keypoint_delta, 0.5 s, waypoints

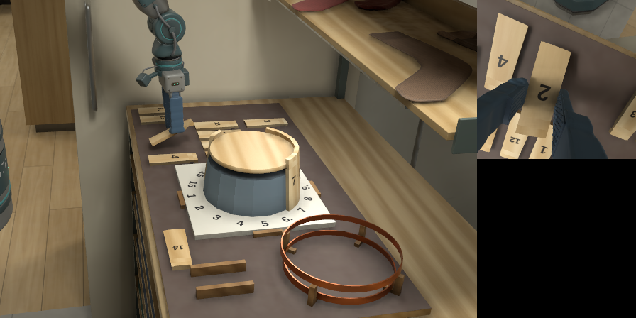R -136 629 1391, 5 100 0, -32 2 95, 37. Base. Camera 701, 2 46 89, 100 -5 0

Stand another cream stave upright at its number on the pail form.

R473489319626448567619454542 B500500500
